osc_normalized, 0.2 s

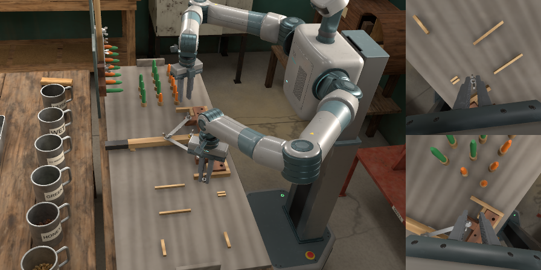R 528 -181 118, 0 0 -100, -93 -37 0, 31. L 537 276 92, 0 0 -100, 88 -47 0, 15. Base. Camera 861 1321 1204, -21 -74 -64, -97 21 8

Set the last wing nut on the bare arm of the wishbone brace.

[0.019, -0.143, -0.029, 0.004, 0.001, 0.478, 0.51, -0.017, -0.288, 0.019, 0.000, 0.000, 0.000, 1.00, 0.000, 0.000, 0.000]
